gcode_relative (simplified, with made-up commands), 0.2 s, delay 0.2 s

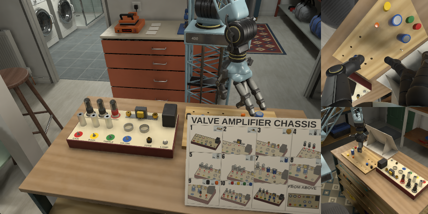R 565 169 159, 3 3 -100, 59 80 5, 56, tips 0 -41 176, 30 125 157, 0 39 178, -30 124 157. Base. Camera 1363 160 708, -74 -29 -61, -33 94 -5

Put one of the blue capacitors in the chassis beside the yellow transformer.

G91 G1 X-15.4 Y42.6 Z-8.7 A-0.2 B-0.1 C0.4 S56.9
